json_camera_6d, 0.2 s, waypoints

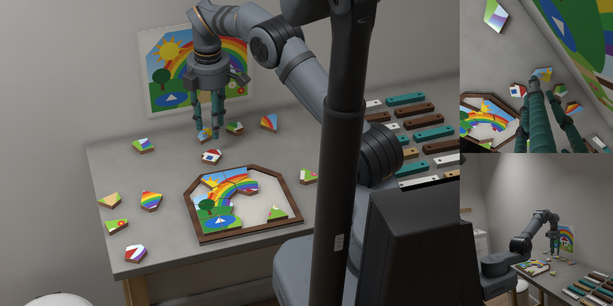R -45 -65 1802, 3 77 63, -31 -60 74, 46. Base. Camera 1947, -2 -76 -64
{"arm": {"position": [-0.045, -0.065, 1.802], "rotation": [-0.951, 0.213, -0.222, -0.307, -0.597, 0.741], "gripper": 0.046}, "base": [0.000, 0.000, 0.000]}

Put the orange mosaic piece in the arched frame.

{"arm": {"position": [-0.058, -0.073, 1.831], "rotation": [-0.910, 0.280, -0.304, -0.413, -0.584, 0.699], "gripper": 0.046}, "base": [0.000, 0.000, 0.000]}
